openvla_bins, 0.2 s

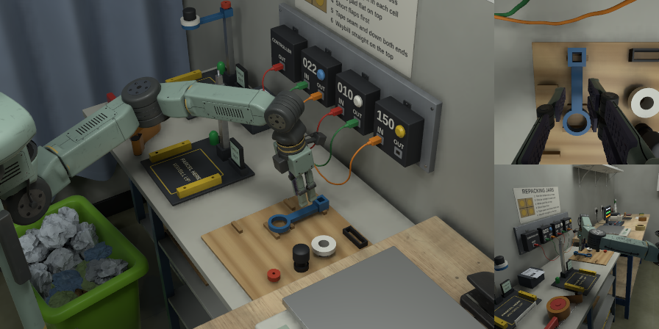R 130 66 1706, 20 73 65, 50 49 -71, 30. Camera 1165, -6 -80 -60

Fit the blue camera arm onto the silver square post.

129 131 129 128 128 128 65
